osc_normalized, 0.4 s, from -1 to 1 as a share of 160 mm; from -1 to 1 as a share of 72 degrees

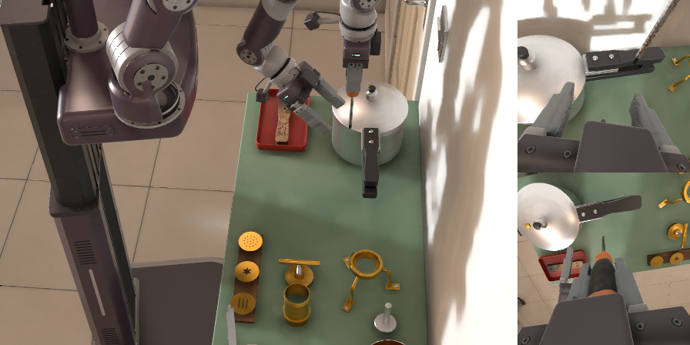R 460 -74 341, 0 0 -100, -18 -98 0, 30. L 429 -18 186, 69 -38 -62, -48 -87 -1, 74. Base. Camera 185 -1315 1534, 4 65 -76, 100 -9 -2

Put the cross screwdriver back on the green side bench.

[-0.168, -0.102, 0.055, -0.002, -0.002, 0.549, 0.56, -0.202, -0.179, 0.268, -0.158, -0.251, -0.084, -0.04, 0.000, 0.000, 0.000]
